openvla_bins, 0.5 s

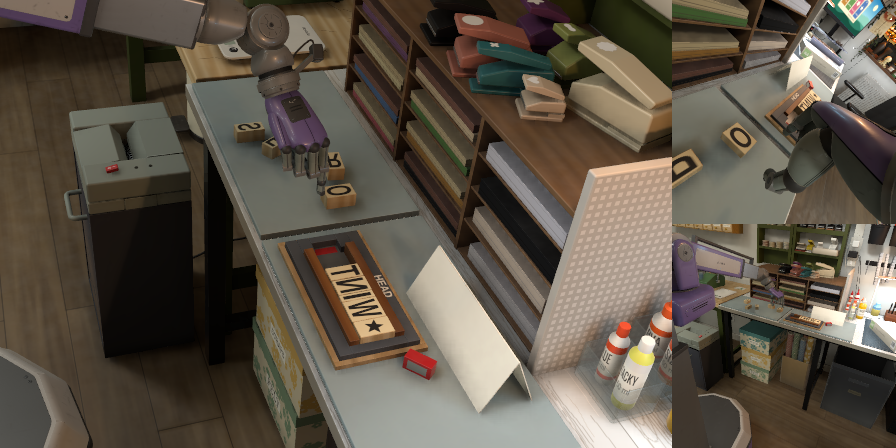R -43 -76 1364, -2 77 64, 53 55 -65, 35, tips 16 11 122, 15 84 123, 6 36 87, -9 31 78, -18 32 70. Base. Camera 1613, 8 -78 -61

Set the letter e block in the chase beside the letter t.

115 105 156 124 187 170 95 128 128 128 128 128 128 128 128 128 128 128 128 128 128 128 128 128 128
